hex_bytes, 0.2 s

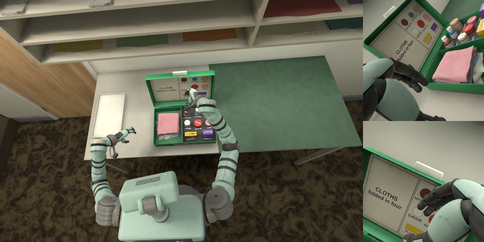R -35 895 511, -46 88 15, -2 -18 98, 40, tips 12 13 104, 18 65 105, 3 66 105. L -364 1026 349, 21 97 15, -59 24 -77, 51, tips 13 -8 104, 18 -71 106, 3 -71 105. Base. Camera 1209, -7 92 39, 100 7 0

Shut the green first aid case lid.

8419D56FF79E8F892682A80080080080080080080080080078E9207B28258288A94EB7FF80D8008007F38008007F2800800800800
